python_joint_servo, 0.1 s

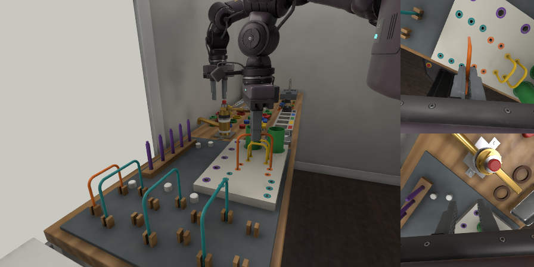R joints 119 36 -129 85 -71 25 -1, 556 -264 190, 0 0 -100, -70 -71 0, 32. L joints 114 17 -112 121 -66 12 36, 347 29 154, 0 0 -100, 40 -92 0, 5. Torso joints 735. Base. Camera 249 496 327, 44 -83 -33, -89 -45 -5
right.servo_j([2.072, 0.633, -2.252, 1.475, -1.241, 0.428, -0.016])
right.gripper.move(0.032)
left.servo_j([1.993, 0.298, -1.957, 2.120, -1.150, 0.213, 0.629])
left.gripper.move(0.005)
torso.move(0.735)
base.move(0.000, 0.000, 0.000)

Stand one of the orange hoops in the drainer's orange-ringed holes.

right.servo_j([2.073, 0.634, -2.252, 1.476, -1.241, 0.429, -0.016])
left.servo_j([1.989, 0.163, -1.956, 2.010, -1.114, 0.234, 0.420])
left.gripper.move(0.000)
